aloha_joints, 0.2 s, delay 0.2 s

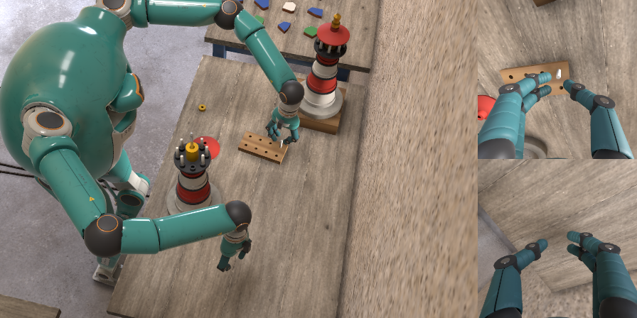R joints 87 67 -80 86 94 -78 -31, 530 -307 133, 0 0 -100, 37 93 0, 30, tips 0 -24 145, 12 23 146, -12 23 147. L joints 97 40 -98 63 -77 71 21, 577 176 73, -4 5 -100, 94 -34 -5, 18, tips 0 18 146, 12 -17 146, -12 -17 147. Torso joints 468. Base. Camera 633 -941 1504, -10 57 -82, 97 23 4
[1.685, 0.699, -1.716, 1.101, -1.351, 1.239, 0.360, 0.14, 0.000, 0.018, 0.146, 0.012, -0.017, 0.146, -0.012, -0.017, 0.147, 1.518, 1.172, -1.400, 1.496, 1.640, -1.354, -0.546, 0.23, 0.000, -0.024, 0.145, 0.012, 0.023, 0.146, -0.012, 0.023, 0.147, 0.468, 0.000, 0.000, 0.000]

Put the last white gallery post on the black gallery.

[1.656, 0.666, -1.722, 1.058, -1.362, 1.222, 0.349, 0.10, 0.000, 0.015, 0.145, 0.012, -0.016, 0.146, -0.012, -0.014, 0.147, 1.518, 1.172, -1.400, 1.497, 1.640, -1.354, -0.546, 0.23, 0.000, -0.024, 0.145, 0.012, 0.023, 0.146, -0.012, 0.023, 0.147, 0.468, 0.000, 0.000, 0.000]
